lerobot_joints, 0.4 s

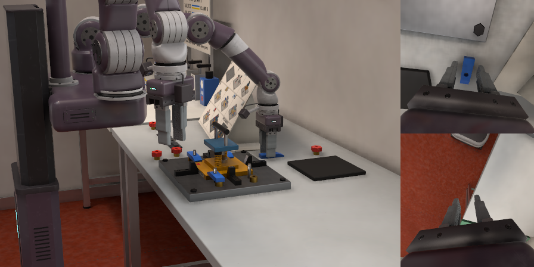R joints 81 6 19 123 0 32 -20, 109 -475 251, 0 -1 -100, 87 49 0, 34. L joints -13 75 11 49 1 44 9, 577 67 21, 0 -1 -100, 6 100 -1, 46. Torso joints 826. Base. Camera -238 -1699 592, 31 92 -26, 95 -32 -1
{"right_j1.pos": 80.6, "right_j2.pos": 6.1, "right_j3.pos": 18.7, "right_j4.pos": 123.3, "right_j5.pos": 0.1, "right_j6.pos": 31.5, "right_j7.pos": -20.3, "right_grip.pos": 36, "left_j1.pos": -12.9, "left_j2.pos": 75.4, "left_j3.pos": 11.3, "left_j4.pos": 48.6, "left_j5.pos": 1.0, "left_j6.pos": 44.4, "left_j7.pos": 8.9, "left_grip.pos": 49, "t1.pos": 826.0, "forward.pos": 0.0, "left.pos": 0.0, "turn_left.pos": 0.0}

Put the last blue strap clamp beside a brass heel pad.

{"right_j1.pos": 80.6, "right_j2.pos": 6.1, "right_j3.pos": 18.7, "right_j4.pos": 123.3, "right_j5.pos": 0.1, "right_j6.pos": 31.5, "right_j7.pos": -20.3, "right_grip.pos": 36, "left_j1.pos": -12.9, "left_j2.pos": 76.4, "left_j3.pos": 11.2, "left_j4.pos": 47.9, "left_j5.pos": 1.0, "left_j6.pos": 44.1, "left_j7.pos": 8.9, "left_grip.pos": 49, "t1.pos": 826.1, "forward.pos": 0.1, "left.pos": 0.0, "turn_left.pos": 0.0}
